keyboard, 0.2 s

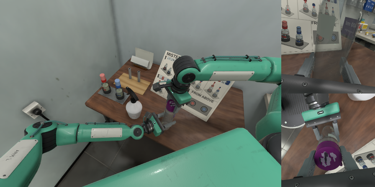R 146 452 311, 0 100 0, -35 0 94, 51. L 162 582 318, 90 11 42, 42 0 -91, 54. Base. Head -18 49. Camera 667, 0 76 65, 100 0 0

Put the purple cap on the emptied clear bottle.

R> e25 x10 L> x10
